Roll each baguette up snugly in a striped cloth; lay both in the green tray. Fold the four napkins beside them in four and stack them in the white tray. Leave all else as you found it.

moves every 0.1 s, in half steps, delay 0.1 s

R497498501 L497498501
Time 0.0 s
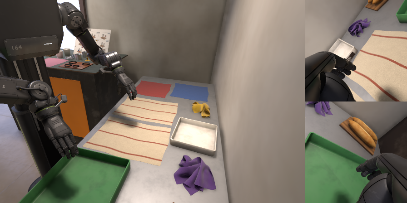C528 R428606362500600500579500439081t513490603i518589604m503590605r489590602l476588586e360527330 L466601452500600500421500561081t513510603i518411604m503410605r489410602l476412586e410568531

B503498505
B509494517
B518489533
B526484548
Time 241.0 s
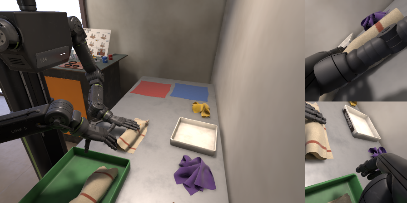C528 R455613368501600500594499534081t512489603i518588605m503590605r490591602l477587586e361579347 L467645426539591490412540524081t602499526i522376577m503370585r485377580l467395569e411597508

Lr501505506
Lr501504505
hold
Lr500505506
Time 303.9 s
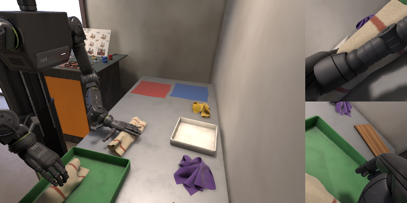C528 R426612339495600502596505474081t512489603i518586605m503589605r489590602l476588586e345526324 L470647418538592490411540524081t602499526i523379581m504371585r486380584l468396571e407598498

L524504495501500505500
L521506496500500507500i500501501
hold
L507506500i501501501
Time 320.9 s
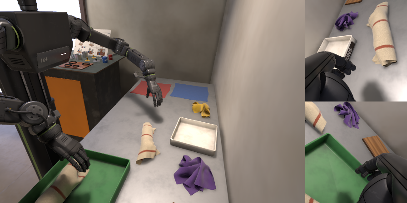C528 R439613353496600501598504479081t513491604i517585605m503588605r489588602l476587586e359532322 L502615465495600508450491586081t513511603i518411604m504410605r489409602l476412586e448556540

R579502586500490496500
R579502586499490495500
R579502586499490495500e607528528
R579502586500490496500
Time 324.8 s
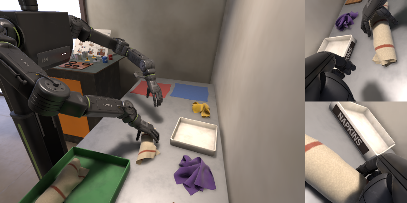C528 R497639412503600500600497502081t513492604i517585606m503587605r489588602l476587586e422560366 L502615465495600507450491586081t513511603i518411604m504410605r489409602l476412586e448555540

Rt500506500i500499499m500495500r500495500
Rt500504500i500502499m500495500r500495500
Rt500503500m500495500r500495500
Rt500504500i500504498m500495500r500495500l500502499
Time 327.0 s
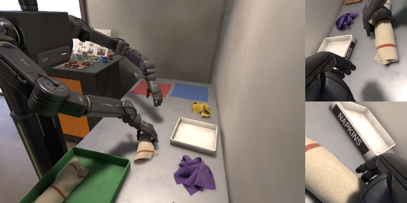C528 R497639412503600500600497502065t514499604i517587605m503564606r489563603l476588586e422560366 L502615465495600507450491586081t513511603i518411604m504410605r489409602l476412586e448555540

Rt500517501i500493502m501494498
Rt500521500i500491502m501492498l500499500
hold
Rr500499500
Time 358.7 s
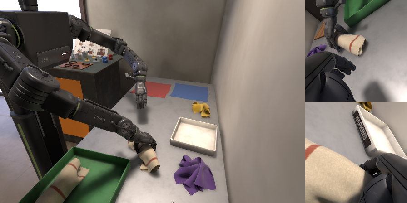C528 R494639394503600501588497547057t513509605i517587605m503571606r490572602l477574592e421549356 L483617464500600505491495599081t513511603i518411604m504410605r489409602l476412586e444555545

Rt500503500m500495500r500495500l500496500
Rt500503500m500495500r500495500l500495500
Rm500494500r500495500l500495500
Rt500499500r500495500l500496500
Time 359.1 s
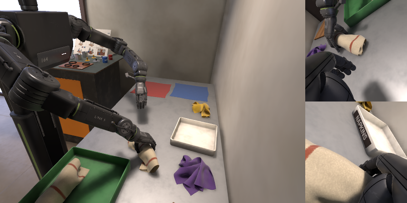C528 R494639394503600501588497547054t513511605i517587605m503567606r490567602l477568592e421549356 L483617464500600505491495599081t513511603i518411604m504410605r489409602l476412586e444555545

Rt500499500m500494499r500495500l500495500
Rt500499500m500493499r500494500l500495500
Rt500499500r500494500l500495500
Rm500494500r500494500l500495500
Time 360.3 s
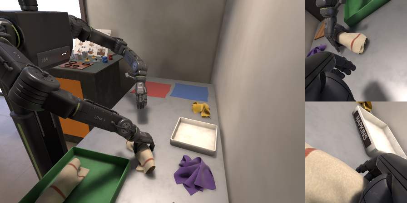C528 R494639394503600501588497547059t514500604i517587605m503555607r489555603l476556592e421549356 L483617464500600505491495599081t513511603i518411604m504410605r489409602l476412586e444555545

Rt501529498i500487503m501489496
Ri500490501m500486495r500501500l501500500
Rt501524496i500493500m500482494r500498500l500498500
Rt501523496i500495499m501480494
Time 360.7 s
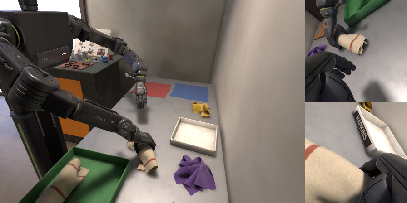C528 R494639394503600501588497547046t514509605i517574608m503562608r489565602l477566592e421549356 L483617464500600505491495599081t513511603i518411604m504410605r489409602l476412586e444555545

Rt501523496r501496500
Rt500523496i500498500m501479494r501495500l500498500
Rt500524495i500498499m501478493r500494500
Rm501478493
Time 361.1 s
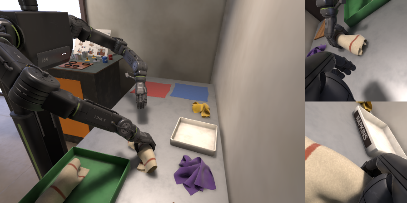C528 R494639394503600501588497547042t514511605i517569607m503562609r489564603l477565592e421549356 L483617464500600505491495599081t513511603i518411604m504410605r489409602l476412586e444555545

Rt500525495m502477493r501495499
Rt500528494i500495499m502473493r501495498
hold
Rm501474491
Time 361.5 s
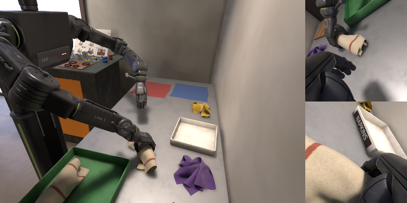C528 R494639394503600501588497547041t515511604i517567606m503561610r489563603l476565592e421549356 L483617464500600505491495599081t513511603i518411604m504410605r489409602l476412586e444555545

Rt500530493i500495499m500473490r500496499l500498500
hold
hold
Rl501498500
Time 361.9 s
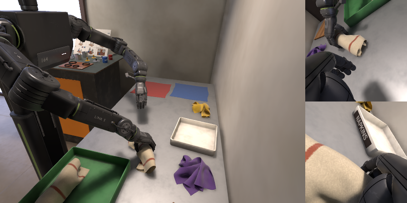C528 R494639394503600501588497547040t514511605i517566605m499559611r489562602l476564592e421549356 L483617464500600505491495599081t513511603i518411604m504410605r489409602l476412586e444555545

Rl501498500
hold
hold
Rl500498500
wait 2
R498498499
Rl501498500
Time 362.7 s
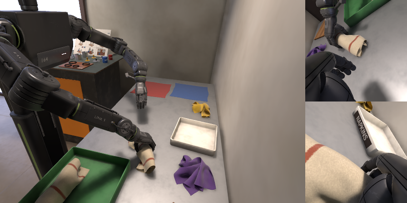C528 R494639394503600501588497548040t514510605i516567605m498559610r488562602l476563592e421549356 L483617464500600505491495599081t513511603i518411604m504410605r489409602l476412586e444555545

hold
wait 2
R497496501
R497492501
R498488499
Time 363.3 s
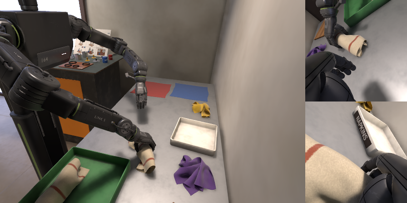C528 R494639394503600501588497548040t514510605i516567605m498559610r488562602l477562592e421549356 L483617464500600505491495599081t513511603i518411604m504410605r489409602l476412586e444555545

R498482499500504500500
R498476499
R497472501
R496468500500506500500 L497498501
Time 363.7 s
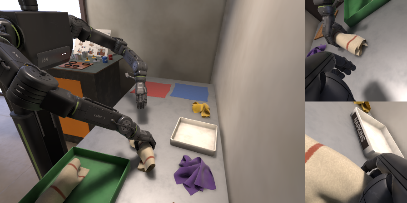C528 R494636394503600501588497547040t514510605i516566605m498559610r488562602l477562592e420548354 L483617464500600505491495599081t513511603i518411604m504410605r489409602l476412586e444555545

R496464500500506500500
R497464501500508500500
R498466499
R497470501
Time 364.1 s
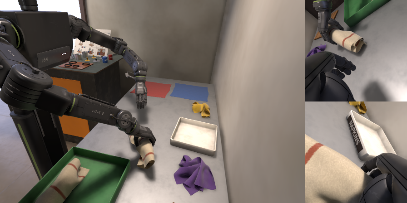C528 R494631394503600501590497544040t514510605i517566605m498559610r488562602l477562592e419546352 L483617464500600505491495599081t513511603i518411604m504410605r489409602l476412586e444555545

R498476499500504500500
R497482501
R498486499500504500500
hold
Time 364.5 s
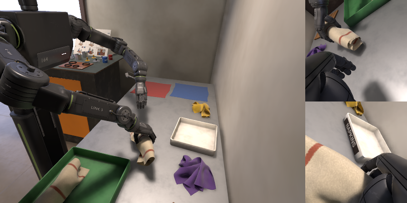C528 R494627394503600501590497543040t513510605i517566605m498559610r488562602l477562592e418544350 L483617464500600505491495599081t513511603i518411604m504410605r489409602l476412586e444555545

hold
hold
hold
hold
R495494497500504500500
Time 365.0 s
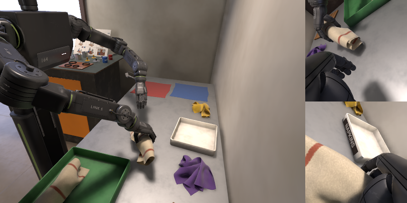C528 R494627394503600501590497543040t513510605i517566605m498558610r488562602l477562592e418544349 L483617464500600505491495599081t513511603i518411604m504410605r489409602l476412586e444555545

R492490493500506500500
R487484487500508500500
R482478480500510500500
R476468474500512500500
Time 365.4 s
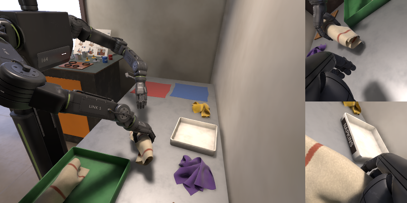C528 R493625393503600501591497541040t513510604i517566605m498558610r488562602l477562592e417543348 L483617464500600505491495599081t513511603i518411604m504410605r489409602l476412586e444555545

R473462468501514498500
R467460462500516500500
R464462455500518500500
R461468449500520500500l500498500
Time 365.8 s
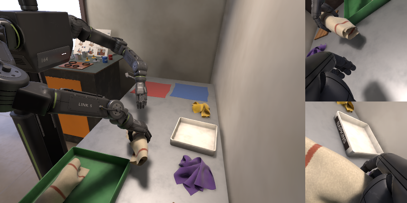C528 R488619387503600501594497534040t512510604i517565605m498558610r488562602l477563592e411541342 L483617464500600505491495599081t513511603i518411604m504410605r489409602l476412586e444555545

R458474441501522498500l500498500
R455484434499526497500l500498500e448490462
R456490430499528497500i500496500e442494464
R454496424499528497500
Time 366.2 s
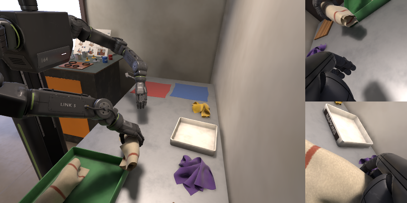C528 R482615378504600501597496523040t510509604i517564605m499558610r488563602l477564592e402540335 L483617464500600505491495599081t513511603i518411604m504410605r489409602l476412586e444555545

R453500421501530498500l500498500
R453502419501530498500t505532493
R453504419501530498500
R453502419499530497500
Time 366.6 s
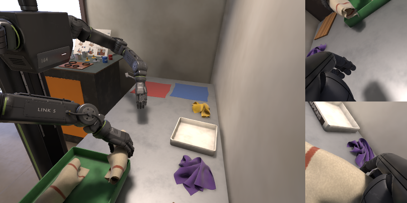C528 R474616364506600500600494508040t509509604i517564605m499559611r488563602l477565591e391539329 L483617464500600505491495599081t513511603i518411604m504410605r489409602l476412586e444555546

R453502419499530497500
R453504421499530497500
R453504421499530497500
R457510428499528497500
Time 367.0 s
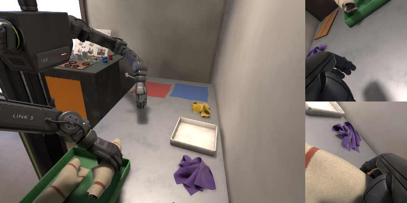C528 R467616351507600499599493493040t508509604i517564605m499559611r488563602l477565591e380539326 L483617464500600505491495599081t513511603i518411604m504410605r489409602l476412586e444555545

R461514435498526496500
R468524448497522494500
R473530459498518492500
R478540471497514489500
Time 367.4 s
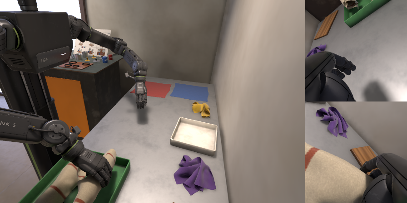C528 R461620340510599497598490480040t508509604i517564605m499559611r488563602l477566591e373539324 L483617464500600505491495599081t513511603i518411604m504410605r489409602l476412586e444555545

R483546481497510489500
R487552487495508488500e499530509
R486552492495508488500m506474490
R485550494497508489500r501496499
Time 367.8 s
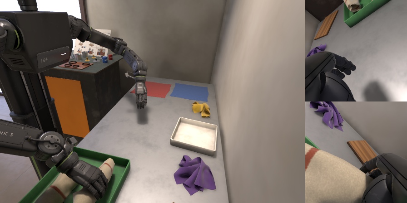C528 R458628336516599495596483477040t508509604i517564605m499559611r489564602l477566591e370543325 L483617464500600505491495599081t513511603i518411604m504410605r489409602l476412586e444555545

R483546497497506489500r501496499l499497500
R483538502497504489500r500496499l498497501
R480532502498504492500r500497499
R476522505500504493500
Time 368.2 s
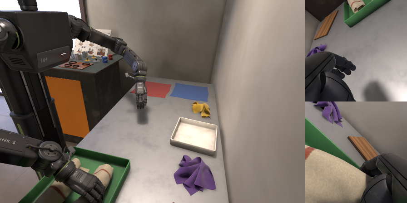C528 R456635336522597493594477475039t511508604i518562605m509559611r490565602l479569591e369549327 L483617464500600505491495599081t513511603i518411604m504410605r489409602l476412586e444555545

R474516505499502495500m495474490l498497500
R472510509l498498500
R472504509
R473502507l498496501
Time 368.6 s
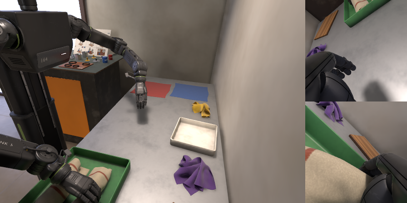C528 R452638337525597493593474475039t511509604i518562605m509559611r490565602l478570591e367551328 L483617464500600505491495599081t513511603i518411604m504410605r489409602l476412586e444555545

R475500506r500497499l499496501
R481500505l499497501
R486500504
Rl499498500
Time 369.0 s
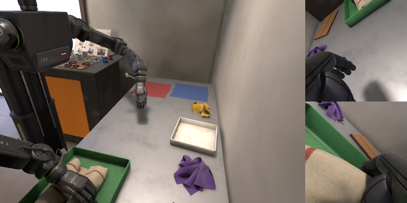C528 R449638337525597493593474475039t511509604i518562605m510559611r490565602l478570592e364551327 L483617464500600505491495599081t513511603i518411604m504410605r489409602l476412586e444555545

R495500501
hold
Rl499497501
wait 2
Rl499498500
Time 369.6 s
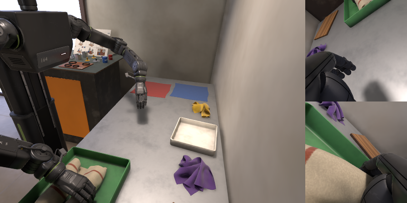C528 R448638338525597493593474475039t511509604i518563605m510559611r490566602l478571592e364551327 L483617464500600505491495599081t513511603i518411604m504410605r489409602l476412586e444555545

hold
hold
Rl499497501
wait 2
Rl499498500
R499500502500500500500m494476491r500497500l500499500
Rt503522497i499503500m494485495r500501500l499502500
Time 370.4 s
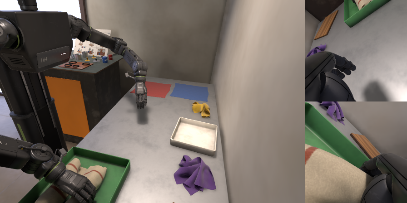C528 R448638338525597493593474475039t510509604i518563605m509559611r490566602l477571592e364551327 L483617464500600505491495599081t513511603i518411604m504410605r489409602l476412586e444555545

Rt503503501i500511500m497503497r500509500l500507499
Rt505489501i500516500m500517496r500515500l500509498
Rt505486501m500520495
Rt504487499m499517495l500504499
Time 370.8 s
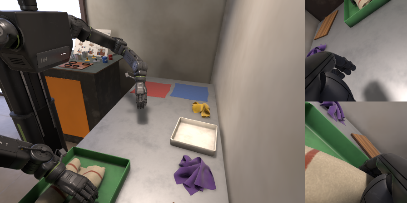C528 R448639338525597493594474476056t511505605i518577606m504570608r490577603l477579590e364551327 L483617464500600506491495599081t513511603i518411604m504410605r489409602l476412586e444555545

R497500501t502491499m500508498l499503499
Rt501494499m500502500l499502499
hold
Rt500499500r500499500l500499501
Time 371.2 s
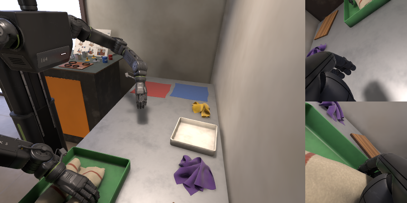C528 R448638338524597493593475475072t514496604i517580606m503582605r490581602l477582589e364551327 L483617464500600505491495599081t513511603i518411604m504410605r489409602l476412586e444555545

Rt499507501i500497500m500498500r500495500l500496502
Rt499515502i500494501m500496500l500496502
Rt500520501i500491501m500495500
Rt500515500i500494500r500498500l500498501
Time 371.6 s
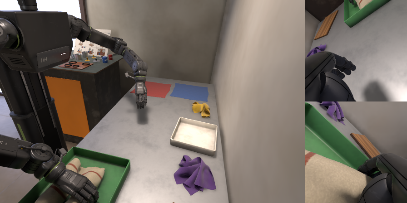C528 R448638338524597493593475475062t513503606i517576606m503579606r490576602l477579590e364551327 L483617464500600505491495599081t513511603i518411604m504410605r489409602l476412586e444555545

Rt500506500i500499500m500499500r500498500l500499500
Rt499502499i500501499m500498499r500496500l500499500
Rt499500499r500496500
Rt499500500m500499500l500498501
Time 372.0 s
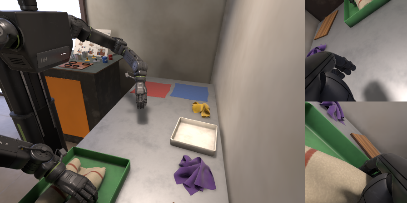C528 R448639337524597493594475475054t513507605i517572606m504575605r490573602l477579590e364551327 L483617464500600505491495599081t513511603i518411604m504410605r489409602l476412586e444555545

Rt499501500i500499500m500498501r500496500
Rm500498500
Rt500501500
hold
Ri500501500
